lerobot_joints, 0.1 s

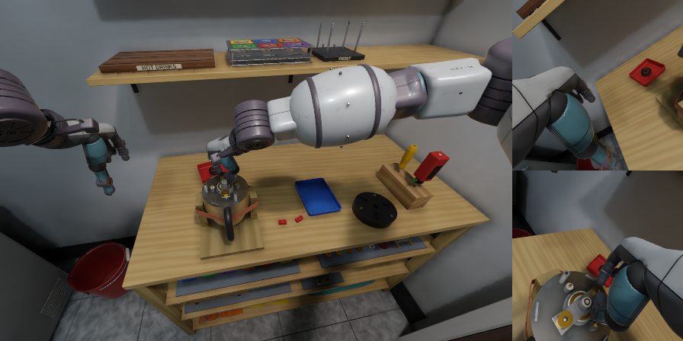R joints 124 39 -108 119 55 -54 65, 666 7 191, 3 2 -100, 87 50 4, 4, tips 21 40 133, 27 74 136, 9 55 79. L joints 114 70 -84 128 62 -76 61, 637 272 279, 0 0 -100, -100 0 0, 72, tips 22 5 153, 21 -120 154, 8 -54 93. Torso joints 471. Base. Head -10 42. Camera 203 -14 618, 73 -13 -67, -17 -99 0
{"right_j1.pos": 124.4, "right_j2.pos": 39.2, "right_j3.pos": -108.3, "right_j4.pos": 119.4, "right_j5.pos": 55.4, "right_j6.pos": -53.6, "right_j7.pos": 65.2, "right_grip.pos": 3, "right_thumb_x.pos": 21.1, "right_thumb_y.pos": 40.2, "right_thumb_z.pos": 133.4, "right_index_x.pos": 27.2, "right_index_y.pos": 73.5, "right_index_z.pos": 136.2, "right_middle_x.pos": 8.9, "right_middle_y.pos": 55.4, "right_middle_z.pos": 78.9, "left_j1.pos": 114.2, "left_j2.pos": 70.0, "left_j3.pos": -83.7, "left_j4.pos": 128.3, "left_j5.pos": 61.9, "left_j6.pos": -75.9, "left_j7.pos": 61.3, "left_grip.pos": 60, "left_thumb_x.pos": 21.7, "left_thumb_y.pos": 4.6, "left_thumb_z.pos": 153.2, "left_index_x.pos": 21.2, "left_index_y.pos": -120.5, "left_index_z.pos": 154.1, "left_middle_x.pos": 8.4, "left_middle_y.pos": -54.4, "left_middle_z.pos": 92.8, "t1.pos": 471.1, "forward.pos": 0.0, "left.pos": 0.0, "turn_left.pos": 0.0, "pan.pos": -9.9, "tilt.pos": 42.1}

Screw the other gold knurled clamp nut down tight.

{"right_j1.pos": 124.5, "right_j2.pos": 38.9, "right_j3.pos": -108.4, "right_j4.pos": 119.6, "right_j5.pos": 55.1, "right_j6.pos": -54.4, "right_j7.pos": 65.6, "right_grip.pos": 0, "right_thumb_x.pos": 27.2, "right_thumb_y.pos": 64.3, "right_thumb_z.pos": 121.0, "right_index_x.pos": 31.6, "right_index_y.pos": 50.5, "right_index_z.pos": 121.2, "right_middle_x.pos": 8.9, "right_middle_y.pos": 55.5, "right_middle_z.pos": 79.0, "left_j1.pos": 114.2, "left_j2.pos": 70.0, "left_j3.pos": -83.7, "left_j4.pos": 128.3, "left_j5.pos": 61.9, "left_j6.pos": -75.9, "left_j7.pos": 61.3, "left_grip.pos": 60, "left_thumb_x.pos": 21.7, "left_thumb_y.pos": 4.5, "left_thumb_z.pos": 153.2, "left_index_x.pos": 21.2, "left_index_y.pos": -120.5, "left_index_z.pos": 154.1, "left_middle_x.pos": 8.4, "left_middle_y.pos": -54.0, "left_middle_z.pos": 92.5, "t1.pos": 471.0, "forward.pos": 0.1, "left.pos": 0.0, "turn_left.pos": 0.0, "pan.pos": -10.1, "tilt.pos": 42.1}
